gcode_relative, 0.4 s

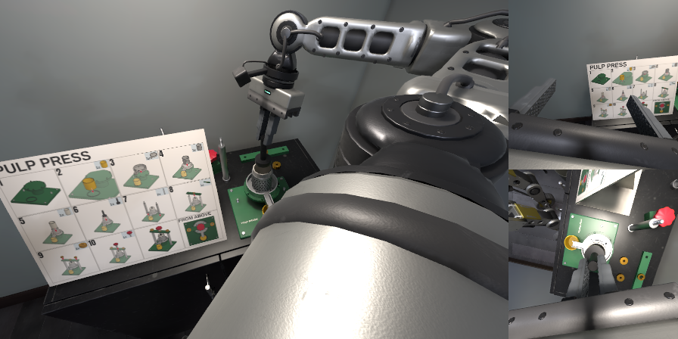R 275 -408 245, 7 24 -97, 96 -27 0, 15. L 424 150 424, 69 -61 -39, -72 -63 -30, 110. Base. Head -57 47. Camera 83 -67 552, 37 -57 -73, -84 -54 0

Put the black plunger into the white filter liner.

T1 G91 G1 X-1.4 Y0.5 Z-13.5 A0.0 B0.0 C0.0 S9.3
